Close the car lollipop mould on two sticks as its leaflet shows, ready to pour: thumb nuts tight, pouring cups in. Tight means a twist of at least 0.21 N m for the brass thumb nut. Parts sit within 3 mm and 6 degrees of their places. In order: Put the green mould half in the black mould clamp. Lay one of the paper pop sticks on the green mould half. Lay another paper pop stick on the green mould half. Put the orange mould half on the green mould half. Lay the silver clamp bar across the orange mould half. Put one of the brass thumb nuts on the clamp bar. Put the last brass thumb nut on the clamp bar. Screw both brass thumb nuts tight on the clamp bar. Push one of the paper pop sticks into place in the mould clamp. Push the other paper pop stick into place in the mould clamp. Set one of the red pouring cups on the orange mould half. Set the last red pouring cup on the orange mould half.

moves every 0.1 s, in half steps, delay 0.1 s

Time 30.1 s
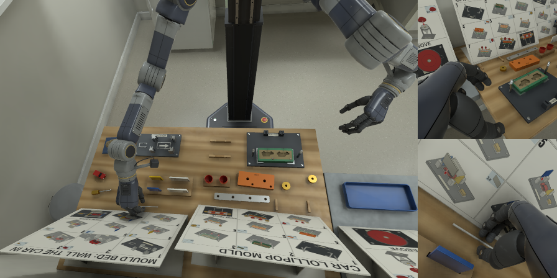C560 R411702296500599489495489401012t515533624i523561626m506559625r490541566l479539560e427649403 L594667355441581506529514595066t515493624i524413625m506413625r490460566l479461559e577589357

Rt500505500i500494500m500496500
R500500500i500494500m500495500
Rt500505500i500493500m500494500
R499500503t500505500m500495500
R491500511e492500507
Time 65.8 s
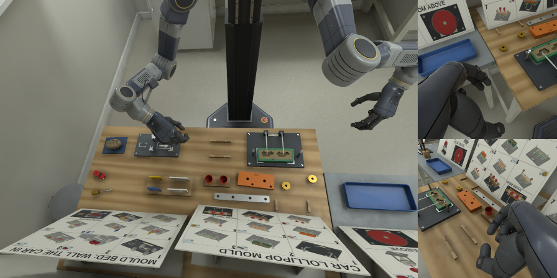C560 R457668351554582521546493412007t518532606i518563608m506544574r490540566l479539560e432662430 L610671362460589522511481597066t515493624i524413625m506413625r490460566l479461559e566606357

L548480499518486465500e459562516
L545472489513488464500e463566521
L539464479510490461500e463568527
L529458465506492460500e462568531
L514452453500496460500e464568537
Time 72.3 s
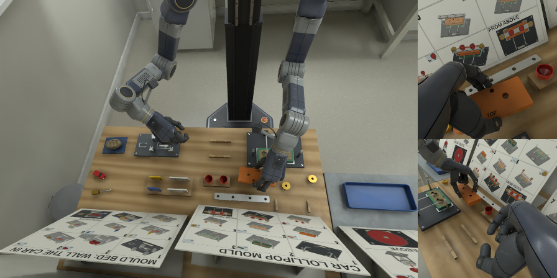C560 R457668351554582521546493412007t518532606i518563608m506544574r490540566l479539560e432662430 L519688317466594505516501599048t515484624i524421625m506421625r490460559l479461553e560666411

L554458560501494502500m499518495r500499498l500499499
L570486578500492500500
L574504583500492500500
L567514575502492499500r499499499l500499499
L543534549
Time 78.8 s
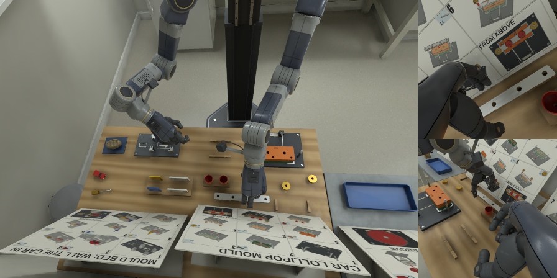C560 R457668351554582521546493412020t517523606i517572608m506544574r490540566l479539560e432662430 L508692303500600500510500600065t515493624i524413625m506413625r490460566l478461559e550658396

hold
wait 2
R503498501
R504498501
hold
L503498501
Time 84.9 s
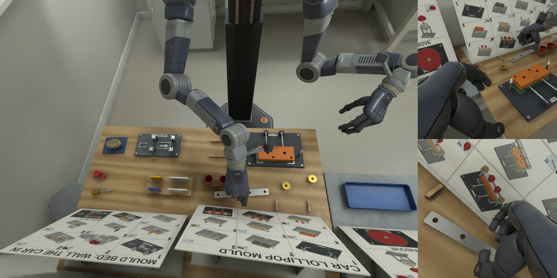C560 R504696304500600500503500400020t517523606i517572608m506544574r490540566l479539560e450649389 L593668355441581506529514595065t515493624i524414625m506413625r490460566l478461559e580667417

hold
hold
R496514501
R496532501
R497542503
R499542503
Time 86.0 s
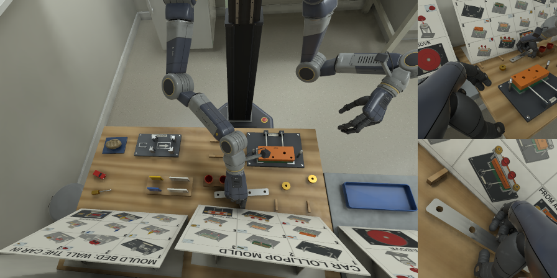C560 R503707304500600500503500400020t517523606i517572607m506544574r490540566l479539560e451651391 L593668355441581506529514595065t515493624i524414625m506413625r490460566l478461559e580667417

Rt500504500i500496501
Rt501505500
Ri501495500
Ri501495500
Ri500495500
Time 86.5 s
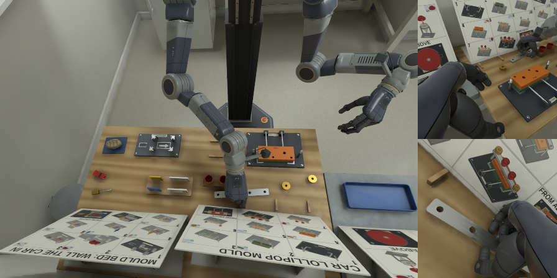C560 R503707304500600500503500400013t517527606i518566607m506544574r490540566l479539560e451651391 L593668355441581506529514595065t515493624i524414625m506413625r490460566l478461559e580667417

Rt500502500i500496500
Ri500501500
Rt500501499i500498499m500500499l500500499
Rt500505498i501494498m500500497r500500497l500500497
Rt501507497i502491497l501500497
Rm500500497r500500497
R499490504t501509497i502491497m500500497r500500497l501501497
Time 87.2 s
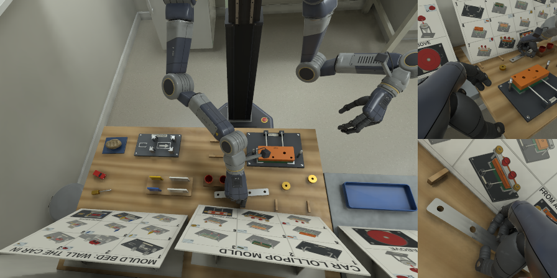C560 R503707304500600500503500400010t518529606i518564607m506544572r490540563l479539557e451651391 L593668355441581506529514595065t515493624i524414625m506413625r490460566l478461559e580667417

R499478504m500500497
R498462501i501490496m500500497r500500497l500500498
R498448501m500500497r500501497l500500498
R498422501e487480481
R501402504m500500497r500501498l500501498e486474475
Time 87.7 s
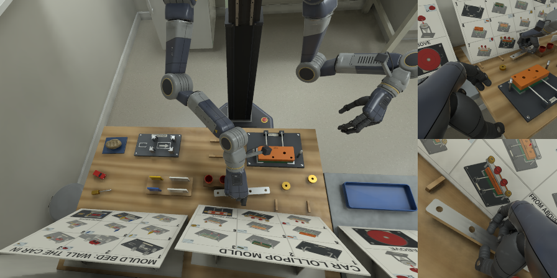C560 R503700304500600500503500400009t518529607i518563608m507544567r490540559l479540554e450650391 L593668355441581506529514595065t515493624i524414625m506413625r490460566l478461559e580667417

R517400520500502500500
R533412537500504500500m500500497r500501498
R557446559500504500500m500501498l500501499
R576480576503506501500
R585498586503508501500r500501499l500501499
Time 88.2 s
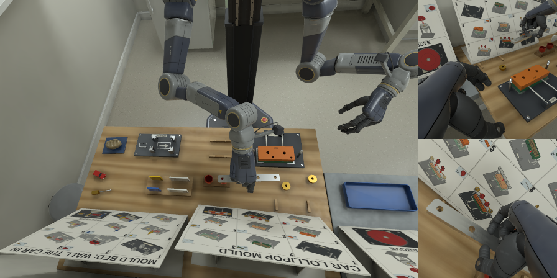C560 R513678314500600500500500400010t518529607i518563608m507544563r490542557l478541552e453647387 L593668355441581506529514595065t515493624i524414625m506413625r490460566l478461559e580667417

R585500586500508500500e546504500
R583500584500508500500e549502496
R579502579500508500500e554500499
R557522559e542506507
R533540536500502500500e523510511
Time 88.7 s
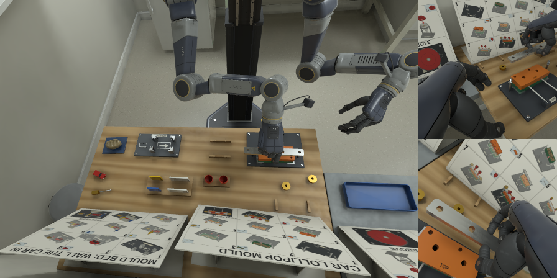C560 R534678334500600500493500400010t518529607i518563608m507545563r490542556l478542551e464648387 L593668355441581506529514595065t515493624i524414625m506413625r490460566l478461559e580667417

R514542518
R502530506
R497516503
R499504503
hold
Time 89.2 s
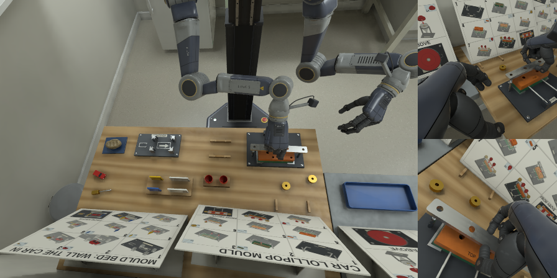C560 R539687339500600500492500400010t518529607i518563608m507545563r490542556l478542551e467651390 L593668355441581506529514595065t515493624i524414625m506413625r490460566l478461559e580667417

hold
R496500501499500498500
R496502501499498496500
R494504502498498494500
R496504501498498494500
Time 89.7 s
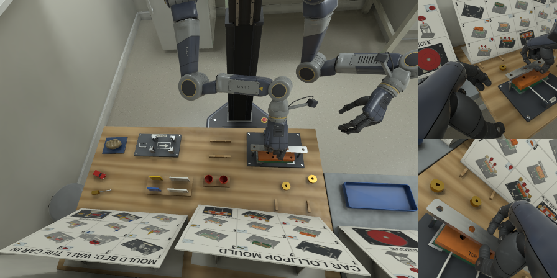C560 R539688339501600500493500400010t518529607i518563608m507545563r490542556l478542551e466651391 L593668355441581506529514595065t515493624i524414625m506413625r490460566l478461559e580667417

hold
R499502503
R499502503
R497504503
R496504501
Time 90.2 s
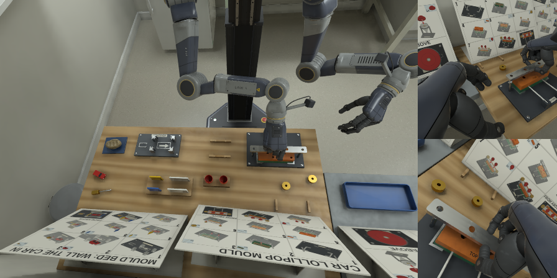C560 R539689338503600499493499400010t518529607i518563608m507545563r490542556l478542551e465652392 L593668355441581506529514595065t515493624i524414625m506413625r490460566l478461559e580667417

R498504501
hold
hold
R499498503
hold
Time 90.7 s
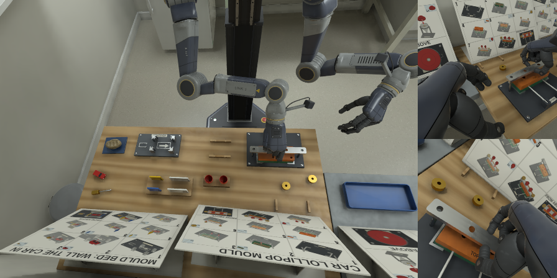C560 R538690338503600499493499400010t518529607i518563608m507545563r490542556l478542551e465653392 L593668355441581506529514595065t515493624i524414625m506413625r490460566l478461559e580667417

R499500503498500501500
R497504503
R497510505
R499514503498500501500
R499518503
R499516503
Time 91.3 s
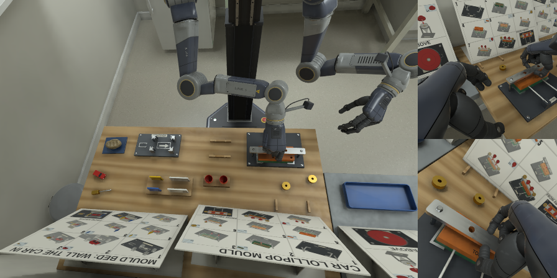C560 R538693338503600498494498400010t518529607i518563608m507545563r490542556l478542551e465654393 L593668355441581506529514595065t515493624i524414625m506413625r490460566l478461559e580667417

R499512503
R499506503
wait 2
Rt500506497i501492496
Rt500502499i500497499
Rt500499500i500501500
Rt500497500i500502500
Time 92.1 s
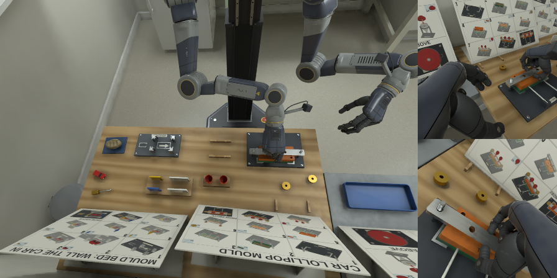C560 R538695339503600498494498400010t518529607i518564608m507545563r490542556l478542551e465654394 L593668355441581506529514595065t515493624i524414625m506413625r490460566l478461559e580667417

Rt500496501i500503500
Rt500495501i500504499
Rt499494500i499507500m500499505r500500503l501498504
Rm500498507r500499504l500499503
Rt498496499i499503500m500498507r500498507l501498506
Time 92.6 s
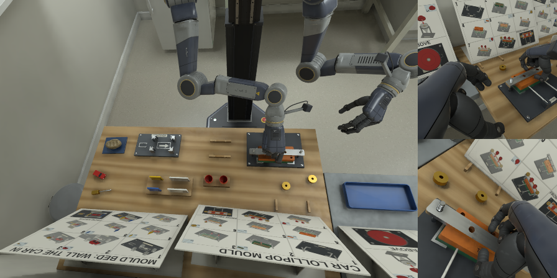C560 R538695339503600498493498400020t517522607i517571608m507544566r490542558l478540553e465654394 L593668355441581506529514595065t515493624i524414625m506413625r490460566l478461559e580667417

Rt499499499m500500506r500500504l500500503
Rm500501504r500500504l500500503
Rt500501500m500501503l500500502
R498496501
R498486501r500500502
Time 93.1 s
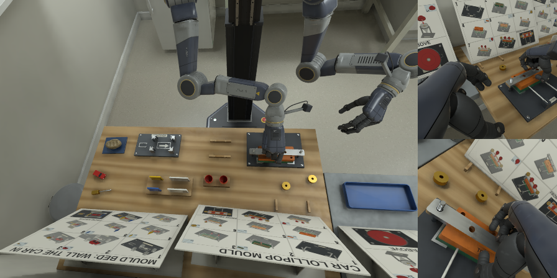C560 R538695339503600498493498400022t516521606i517572608m507544574r490541564l478540558e465654394 L593668355441581506529514595065t515493624i524414625m506413625r490460566l478461559e580667417

R499472503l501500501
R499456503r500499501
R499448503e502484480
R499456503
R496470501
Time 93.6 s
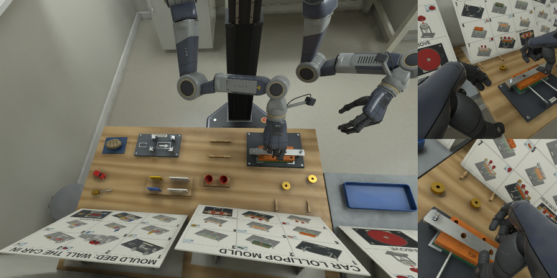C560 R538685339503600497493497400022t516521606i517572608m507544574r490540566l479540559e465652391 L593668355441581506529514595065t515493624i524414625m506413625r490460566l478461559e580667417

R497484503
hold
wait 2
R498498501t501500501i500501502m500500501
Rt501495509i500508511m499501512
Rt501484516i501520516m498514534
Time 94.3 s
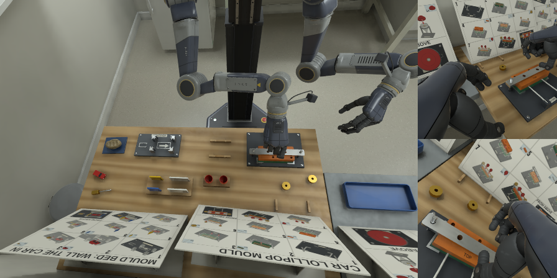C560 R538683339503600497494498400022t517521607i517573610m506543575r490540566l479540559e465651390 L593668355441581506529514595065t515493624i524414625m506413625r490460566l478461559e580667417

Rt499473515i505528513m499537546
Rt500474508i506519506m501557536
Rt499483501i506508501m502542517
Rt498493499i503504499m501526502
Rt498497499m500511499
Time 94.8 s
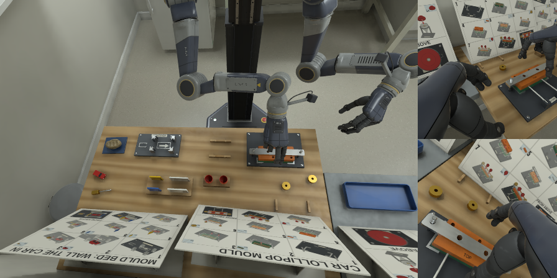C560 R538683339503600498493498400096t516489623i523603625m506600626r490540566l479540559e465651390 L593668355441581506529514595065t515493624i524414625m506413625r490460566l478461559e580667417

hold
R501494496500494500500t500509501i500491500m500491499 Lt500492500i500505500m500508500
R502484487501484502500t500512502i500488501 Lt500490500m500510500
R505482469501468502500t500514501i500488500m500489500 Lt500495500i500505500m500505500
R510490448501450502500t500511500i500488500m500488500 Lt500496500i500505500m500504500
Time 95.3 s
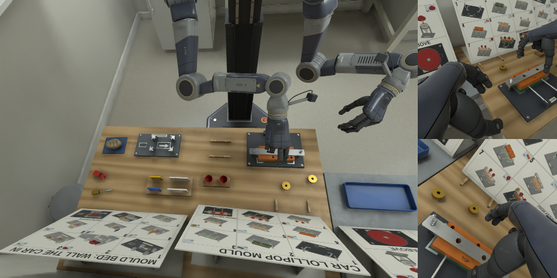C560 R539680335502600498507498400079t515500625i523593625m506595625r490540566l479540559e464649388 L593668355441581506529514595050t515485624i524419625m506422625r490460566l478461559e580667417

R512498435501438502500t500510499i500488500m500488500 Lt500501500i500501500m500501500
R513500430500436500500t500511500i500488500m500488500e481462466 Lt500492499i500503500m500505499r500500499l501500499
R513500430500434500500t500511500i500495500m500494500 Lt500498500m500501500r500500501l501500500
R513500430500434500500t500504500i500495500m500495500 Lt500493499i500505500m500504499r500500499
R512512439500442500500t500503500m500496500 Lt500502500i500501500m500499500r500500501l500500501
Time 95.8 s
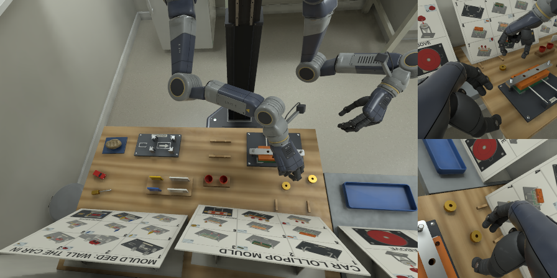C560 R543681316500600501563501422049t515515624i523579625m506580625r490540566l479540559e461638379 L593668355441581506529514595042t515481624i524424625m506425625r490460566l479461559e579667417

R508536455499456498500t500499500i500499500m500499500
R506550473497472499500t500507499i500497499m500497499r500500499l500500499
R501546489t500502500i500499500m500499500r499500500l500499500
R498530501t500508499i500496500m500495499r500500499l500500499
Rt500499500i500501500m500500501r500500501l500500501
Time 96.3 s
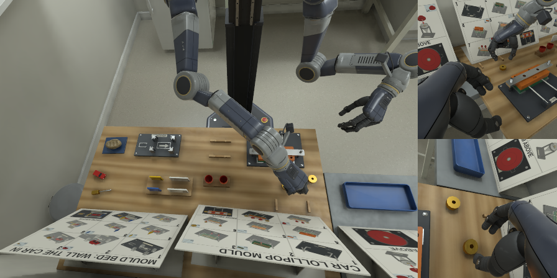C560 R545691309500600500579500438041t515519624i523575625m506576625r490540565l479539559e467636377 L593668355441581506529514595044t515483624i524424625m506424625r490460567l479461560e579667417

Ri500501500l500500501 Lr500500499
R499500503
hold
hold
R499512504
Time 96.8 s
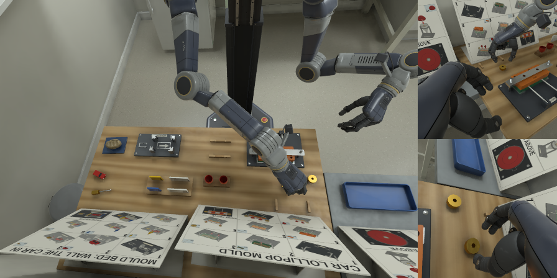C560 R545692309500600500578500438043t515518624i523576625m506576626r490540566l479539560e467636377 L593668355441581506529514595044t515483624i524424625m506424625r490460566l479461560e579667417

R497528505502498499500
R497538503
R498538501
R499528503
R499516503
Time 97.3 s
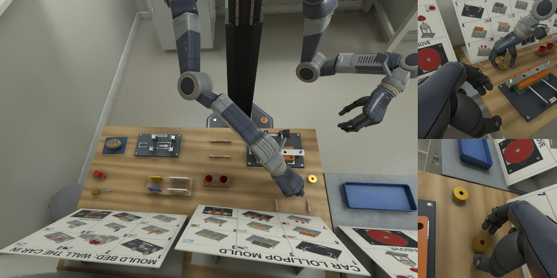C560 R545701309500600501579500439043t515518624i523576625m506576626r490540566l479539560e470638379 L593668355441581506529514595044t515483624i524424625m506424625r490460566l479461560e579667417

R499508503
hold
hold
Rt500503500i500496500m500495499
Rt500504500
Ri500496500m500495500
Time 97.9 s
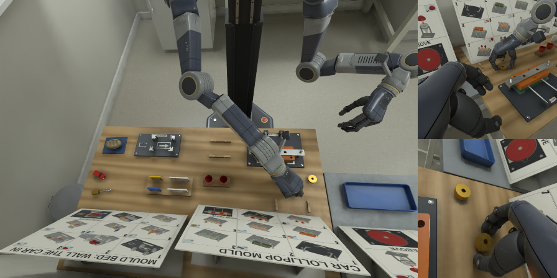C560 R545702309500600501579500439038t515520624i523573625m506572625r490540566l479539560e471638379 L593668355441581506529514595044t515483624i524424625m506424625r490460566l479461560e579667417

Rt500504500i500496500m500496500
Ri500496500m500496500
Rt500503500i500496500m500495500
Rt500503500i500496500m500496500
Rt500503500i500496500m500496500
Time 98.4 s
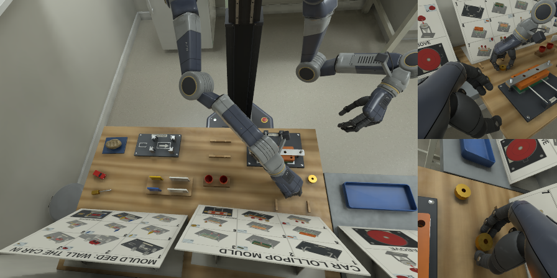C560 R545702309500600501579500439027t515525624i523567625m506566625r490540566l479539560e471638379 L593668355441581506529514595044t515483624i524424625m506424625r490460566l479461560e579667417

Rt500503500i500496500m500495500
Rt500499500i500496500m501500500
Rt500503500i500499500m500499500
R497498503t500509498i500498499m500497498r500500498l500500498
Rt501515496i499496498m500494497r500500497l501500497
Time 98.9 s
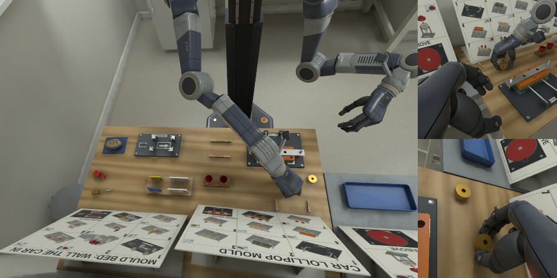C560 R545702309500600501579500439024t515526624i524565625m506564625r490540566l479539559e471638379 L593668355441581506529514595044t515483624i524424625m506424625r490460566l479461560e579667417

Ri499494498r500500497
R499494503t501513497i499493498m500493498r500500497l501501497
R499478503i499492498r500500497
R499458503r500500497l500500498
R498430501r500500497l500500498e480482485
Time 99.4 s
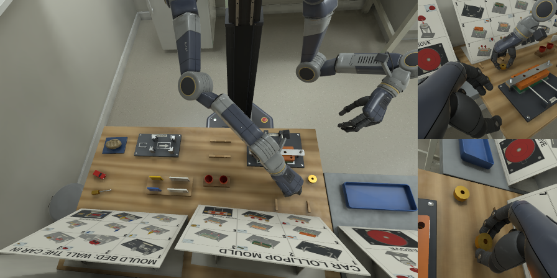C560 R545699309500600501579500439022t515527624i524564625m507563625r490540561l479540555e470638379 L593668355441581506529514595044t515483624i524424625m506424625r490460566l479461560e579667417

R496408506500498500500e473478482
R477408526500484500500r500501497l500501498e456488489
R457424550500468500500e440502503
R435456572500452500500e430518519
R422486589502440499500r499501499l500501499e428528530
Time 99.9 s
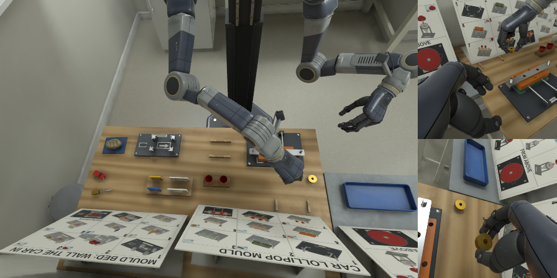C560 R539678316500600499588500453022t515527624i524564625m507563625r491541557l479541552e459636377 L593668355441581506529514595044t515483624i524424625m506424625r490460566l479461560e580667417

R419500594502436499500
R424502590502438499500
R438506575503448501500r500501499l500500499
R455514555503462501500
R475522532502478499500
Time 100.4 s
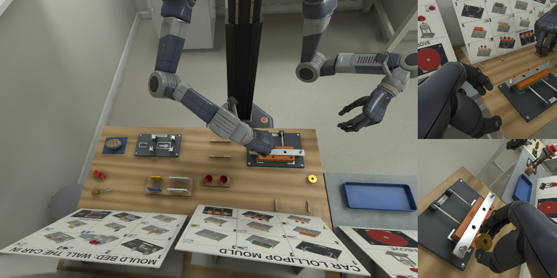C560 R520678338500600500600500503022t515527624i524564625m507563625r490542556l478542551e442644387 L593668355441581506529514595044t515483624i524424625m506424625r490460566l479461560e580667417

R491524511
R497516503
R499506503501500502500
R499500503
hold
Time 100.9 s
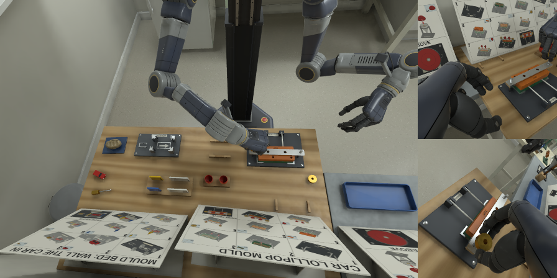C560 R518683340500600500600500509022t515527624i524564625m507563625r490542556l478542551e441646389 L593668355441581506529514595044t515483624i524424625m506424625r490460566l479461560e580667417

hold
R501502502
R503506501
hold
R499502503
R499504503
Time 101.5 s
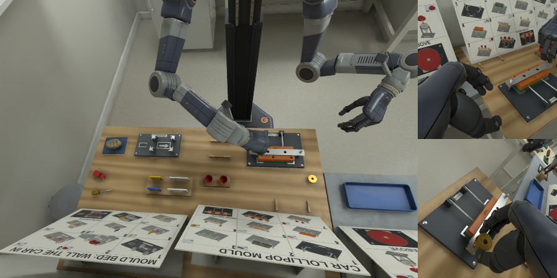C560 R518684340500600500600500509022t515527624i524564625m507563625r490542556l478542551e441646389 L593668355441581506529514595044t515483624i524424625m506424625r490460566l479461560e580667417

R499506503
R499506503
R499504503
hold
hold
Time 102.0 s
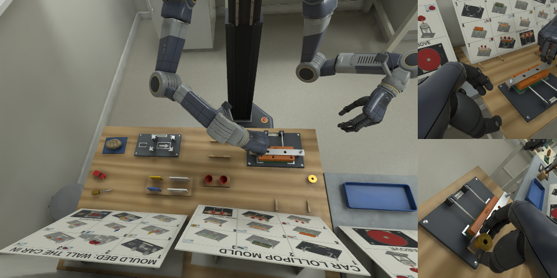C560 R518685340500600500600500509022t515527624i524564625m507563625r490542556l478542551e441646390 L593668355441581506529514595044t515483624i524424625m506424625r490460566l479461560e580667417

hold
R499504503
R499508503
R499508503
R499506503500506500500
R498504501500534500500
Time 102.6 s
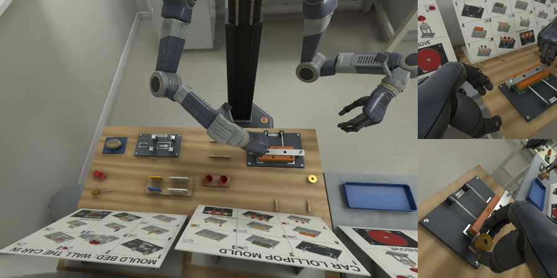C560 R518687340500600501600500508022t515527624i524564625m507563625r490542556l478542551e441647391 L593668355441581506529514595044t515483624i524424625m506424625r490460566l479461560e580667417

R498502501498566501500e483530545
R499500503498580501500t502514497i499494499m499494498r500501500
R498500501500582500500
R498500501500582500500
R498500501500582500500
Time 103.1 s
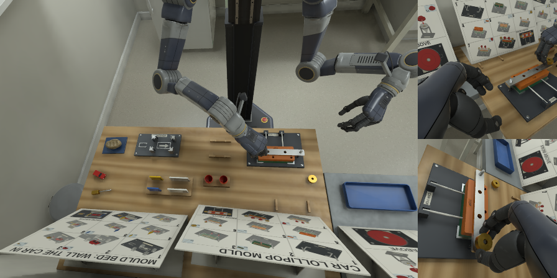C560 R518687340500600501581501441021t515527624i524564626m506563625r490543556l478542551e441657404 L593668355441581506529514595044t515483624i524424625m506424625r490460566l479461560e579667417

R498500501500584500500
R498500501500584500500
R498500501501582502500
R498500501499576503500
R498500501498548501500
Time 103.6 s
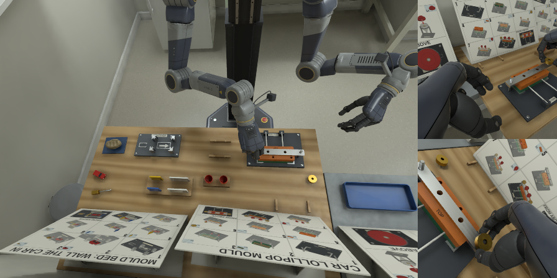C560 R518687340500600501517501401021t515527624i524564626m506563625r490543556l478542551e452662409 L593668355441581506529514595044t515483624i524424625m506424625r490460566l479461560e580667417

hold
hold
R498500501501500502500
hold
Rt502511497i499495498m500497498 L497500499
